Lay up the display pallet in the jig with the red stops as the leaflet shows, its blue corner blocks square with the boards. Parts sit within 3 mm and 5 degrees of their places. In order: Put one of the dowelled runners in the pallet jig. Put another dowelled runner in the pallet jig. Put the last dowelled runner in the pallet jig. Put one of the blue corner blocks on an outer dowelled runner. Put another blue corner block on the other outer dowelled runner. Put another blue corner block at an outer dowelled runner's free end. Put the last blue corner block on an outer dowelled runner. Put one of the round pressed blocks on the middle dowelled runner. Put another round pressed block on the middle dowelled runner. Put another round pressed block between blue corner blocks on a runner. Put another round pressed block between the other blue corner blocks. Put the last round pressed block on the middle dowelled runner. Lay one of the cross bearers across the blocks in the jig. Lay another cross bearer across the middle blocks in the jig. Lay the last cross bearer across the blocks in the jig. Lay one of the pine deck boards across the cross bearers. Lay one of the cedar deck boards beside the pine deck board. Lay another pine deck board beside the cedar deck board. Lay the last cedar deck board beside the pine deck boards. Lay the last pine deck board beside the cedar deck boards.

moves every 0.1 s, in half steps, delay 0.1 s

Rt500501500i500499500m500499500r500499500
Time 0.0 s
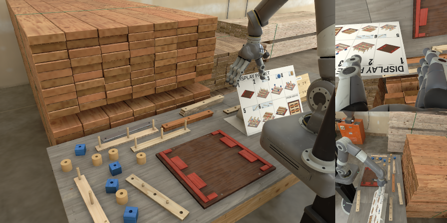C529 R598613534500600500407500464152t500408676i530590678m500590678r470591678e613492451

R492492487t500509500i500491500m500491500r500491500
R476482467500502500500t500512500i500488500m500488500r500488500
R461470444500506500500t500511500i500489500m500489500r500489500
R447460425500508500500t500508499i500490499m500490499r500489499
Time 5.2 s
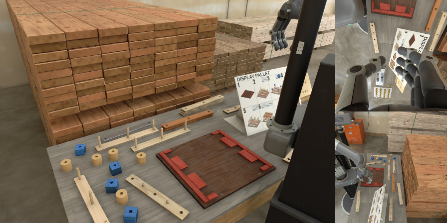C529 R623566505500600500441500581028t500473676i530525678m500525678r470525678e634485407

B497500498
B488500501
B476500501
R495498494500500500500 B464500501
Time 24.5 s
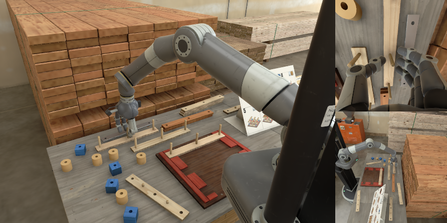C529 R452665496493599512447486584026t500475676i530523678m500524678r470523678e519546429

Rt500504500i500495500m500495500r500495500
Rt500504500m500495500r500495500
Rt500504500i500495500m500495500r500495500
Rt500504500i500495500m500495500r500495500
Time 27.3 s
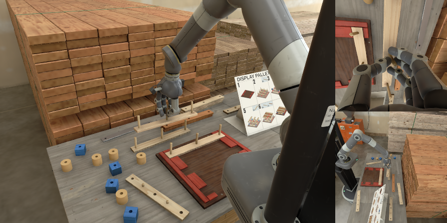C529 R503638493491599515447483583004t500489674i530501674m500516680r470499674e550508420

R614500493500500500500
R611498493
R601498494500500500500
R585500495
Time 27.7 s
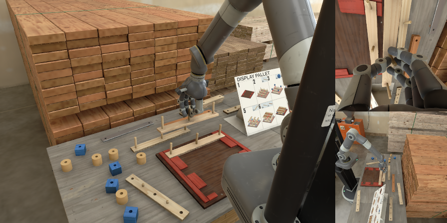C529 R528638492490598515447482583004t500489674i530500674m500516680r470499674e564502417

R565500496500500500500t500511496m500478491
R550500498
R527500499
hold
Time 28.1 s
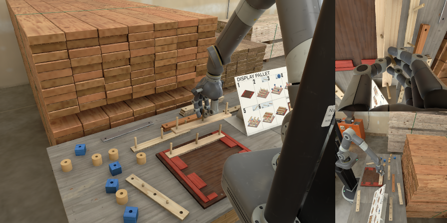C529 R542638491490598516447481583004t500489675i530500674m500516679r470499674e572499415

hold
hold
R503498499 B499500501
B491500501
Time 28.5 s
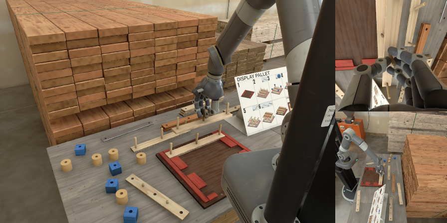C529 R542638491490598516447482583004t500489675i530500674m500516679r470499674e572499415

Ri500499500m500477490r500499500 B477500500
B463500500
B452500500
B447500500
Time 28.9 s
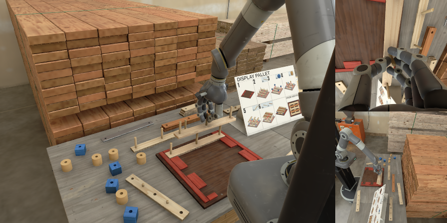C529 R545638479490598515447482583004t500489675i530499674m500515679r470498674e574499406

B448500501
B455500501
B466500500
B482500500
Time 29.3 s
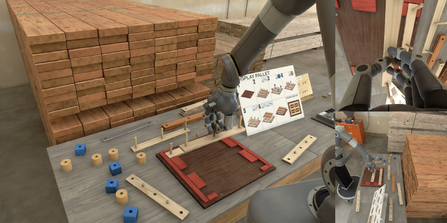C529 R549637458490598516447481583004t500489675i530499674m500515679r470498674e579499384

hold
hold
hold
hold
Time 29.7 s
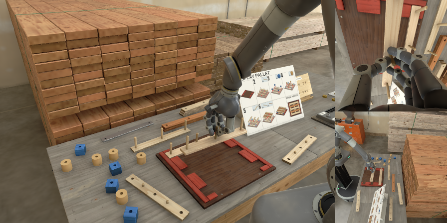C529 R550638456490598516447482583004t500489675i530499674m500515679r470498674e580499380

R501520496
R499546497
R499560497
R501560496
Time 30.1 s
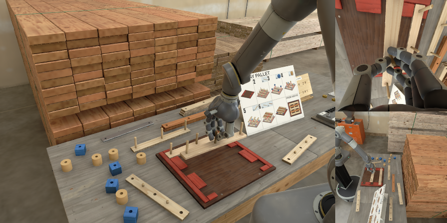C529 R550643455490598515447482583004t500489675i530499674m500515679r470498674e579501383

R502552494m500476489
R502540497
R501522498
hold
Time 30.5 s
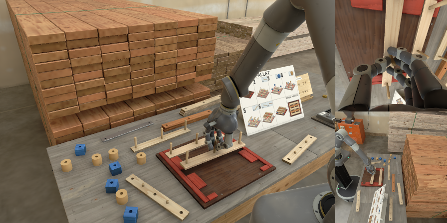C529 R550655454490598515447482583004t500489675i530499674m500515679r470498674e578507390

hold
hold
R500504500502498501500
R500508500503496499500
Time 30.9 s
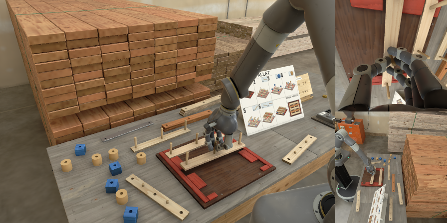C529 R550656454490598516447481583004t500489675i530499674m500515679r470498674e577507390

R503510499503496499500
R501510498503496499500t500511496
R500512500
R500512500500498500500
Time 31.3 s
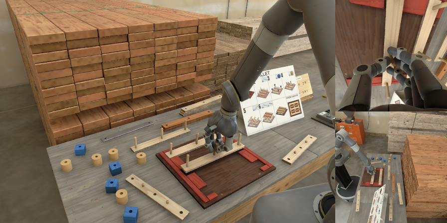C529 R550658454490598517444480581004t500488675i530499674m500515679r470498674e577508391

R500510500
R500508500
hold
R498500499
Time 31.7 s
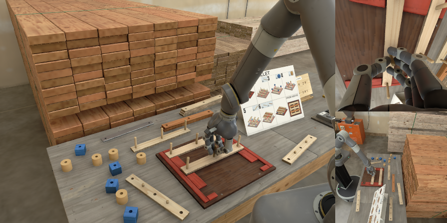C529 R550660454490598517444480580004t500488676i530499674m500515679r470498674e577509393

R497500498
R497502498
R498504499t500512495i500499500m500475489r500499500
R500506500
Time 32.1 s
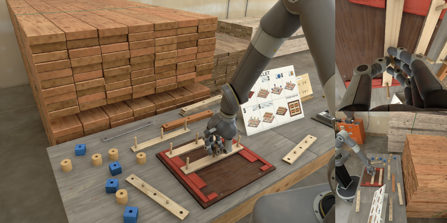C529 R550660454490598517444480580004t500488676i530499674m500515679r470498674e577509393

R500508500
R499510502
hold
hold
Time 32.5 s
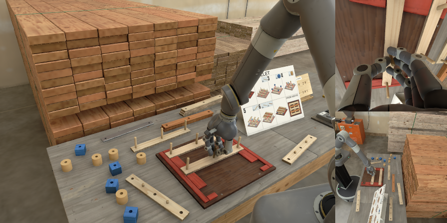C529 R550661454490598517444480580004t500488676i530498674m500514679r470497674e577510393

hold
R501500498
Rt500509496m500483493
Rt500503499m500493498
Rt500499500i500501500m500501500r500501500
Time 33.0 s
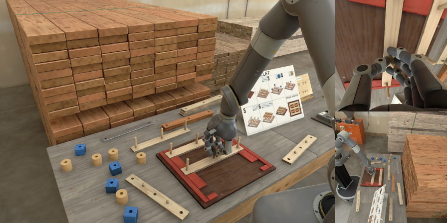C529 R550662454490598517444480580004t500488676i530498674m500515680r470497674e577510394

Rt500498500i500503500m500502500r500503500
Rt500496500i500504500m500503499r500504500
Rt500495500i500505500m500503499r500505500
Rt500487500i500516503m500509499r500519503
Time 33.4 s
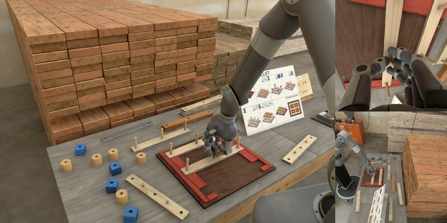C529 R550662454490598517444480580009t500486676i530500674m500518680r470499674e577510394

Rt500489500i500517503m500509499r500521503
Ri500519503m500505499r500518503
Ri500512502r500512502
hold
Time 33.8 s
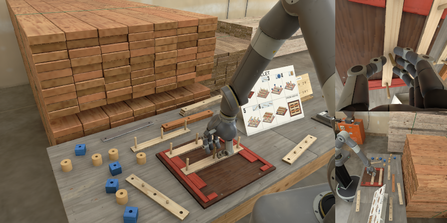C529 R550662454490598517444480580028t500475676i530517677m500526679r470518677e577510394

Ri500503501
R500496500
R500472500i500501500
R500442500i500501500
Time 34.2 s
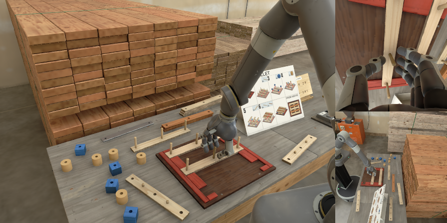C529 R550662454490598517444480580029t500473676i530524678m500525678r470524678e577510394

R494414505
R482400512
R461404529498502499500
R441418544497502498500
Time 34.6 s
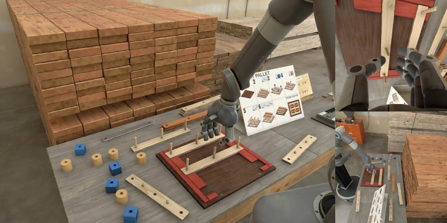C529 R548644455490598518444480580029t500473676i530524678m500525678r470524678e579502383

R421446560
R408474568496502499500
R403492572
R402498573498500499500
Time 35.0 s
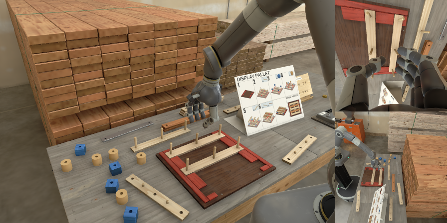C529 R532631467491598515445482582029t500473676i530524678m500525678r470524678e572504385

R403500572498502499500
R404504570
R409516566500500500500
R417528562499500502500
